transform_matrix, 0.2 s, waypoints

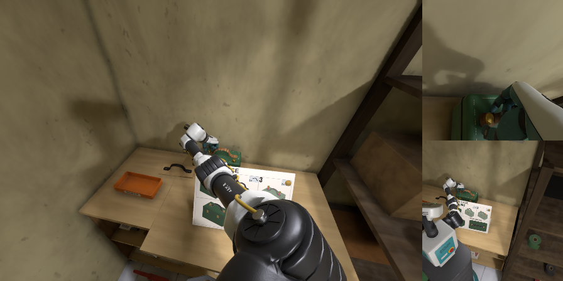R 474 -661 945, 0 0 -100, -17 -98 0, 14, tips 15 27 125, 15 68 125, 6 43 72, -10 40 65, -21 39 58. Base. Head -54 37. Camera 44 -77 1568, 46 -65 -60, -81 -58 0
matrix: 0.985 -0.174 0.001 0.474 -0.174 -0.985 -0.001 -0.661 0.001 0.001 -1.000 0.945; gripper: 0.014; thumb: 0.015 0.027 0.125; index: 0.015 0.068 0.125; middle: 0.006 0.043 0.072; ring: -0.010 0.040 0.065; little: -0.021 0.039 0.058
base: 0.000 0.000 0.000
head: -0.951 0.641

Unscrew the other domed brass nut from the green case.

matrix: 0.985 -0.171 0.000 0.474 -0.171 -0.985 -0.001 -0.662 0.000 0.001 -1.000 0.945; index: 0.015 0.067 0.125; middle: 0.006 0.043 0.074; ring: -0.010 0.040 0.066; little: -0.021 0.039 0.059
